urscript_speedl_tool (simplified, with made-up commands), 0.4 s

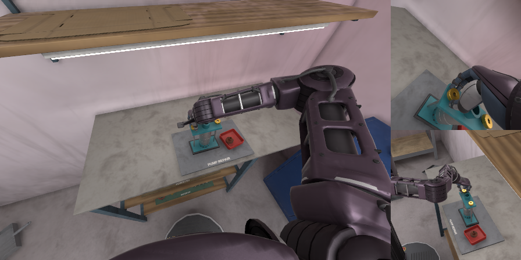R -10 439 369, -1 100 0, -27 0 96, 19, tips 5 20 104, 21 50 105, 4 54 105, -8 35 48, -18 34 44. Base. Head -7 52. Camera 1527, 0 78 62, 100 0 0

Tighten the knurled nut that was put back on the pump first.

speedl(in_tool([0.000, 0.000, 0.000, 0.00, 0.00, 0.00]), a=5)
rq_move(44)
set_thumb([0.015, -0.068, 0.000])
set_index([0.005, 0.086, -0.002])
set_middle([0.002, 0.065, 0.000])
set_ring([0.000, 0.003, 0.011])
set_little([-0.001, -0.001, 0.006])
set_base([0.000, 0.000, 0.000])
set_head([0.00, 0.00])
